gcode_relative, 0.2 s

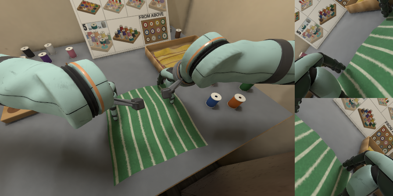R 557 -62 19, 0 -1 -100, 93 36 -1, 78, tips 13 -6 104, 18 84 106, 3 84 106. L 497 101 22, 0 0 -100, -97 -23 0, 76, tips 12 6 104, 17 -82 106, 3 -85 105. Base. Head 0 28. Camera 304 0 315, 60 0 -80, 0 -100 0

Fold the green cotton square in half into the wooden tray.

T1 G91 G1 X0.1 Y-0.1 Z-5.3 A0.0 B0.0 C0.0 S77.9
T2 G91 G1 X0.2 Y0.1 Z-6.7
